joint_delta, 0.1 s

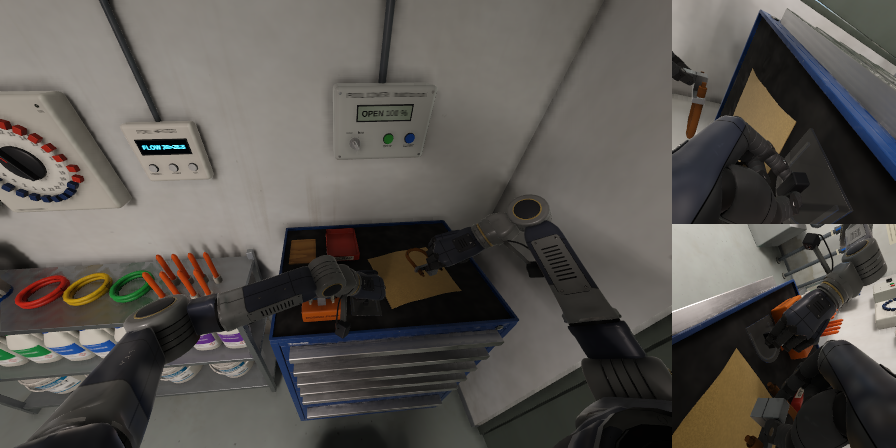R joints 62 64 -57 79 97 -96 -100, 504 -302 136, 40 11 -91, -26 97 0, 9, tips 15 29 124, 16 60 126, 7 45 62, -10 43 56, -22 42 51. L joints 11 63 -85 84 54 -49 -24, 492 -125 29, 41 0 -91, 0 100 0, 2, tips 15 -32 124, 17 -56 125, 6 -44 71, -10 -40 63, -21 -40 57. Torso joints 683. Base. Camera 121 -8 597, 78 -6 -62, -8 -100 0

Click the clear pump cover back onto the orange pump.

R501498499501499501499491t501517495i503483494m500500500r500500500l500500500 L499552528528541455514498t502484495i502515494m500500498r500500498l501499498 T501 B500500500
